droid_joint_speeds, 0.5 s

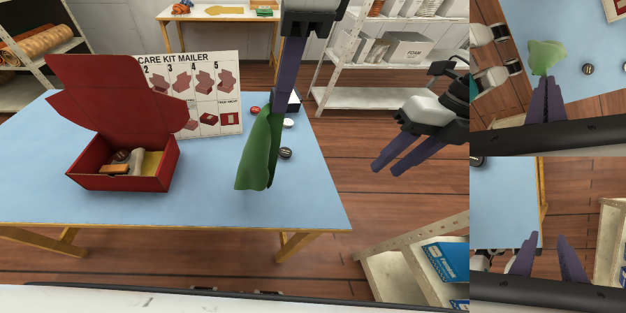R joints 122 70 -115 110 -75 90 -133, 403 -345 161, -2 6 -100, -16 -98 -5, 35. L joints 126 -1 -97 70 126 -96 154, 414 -62 317, 0 0 -100, 99 -12 0, 3. Torso joints 327. Base. Head 3 50. Camera 146 4 491, 64 3 -77, 5 -100 0

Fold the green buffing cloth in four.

[-0.08, -0.06, 0.04, -0.05, 0.20, -0.12, 0.45, 0.73, -0.01, 0.03, -0.02, -0.02, -0.01, -0.01, 0.03, 1.00, 0.000, 0.000, 0.000, 0.000, 0.00, 0.00]
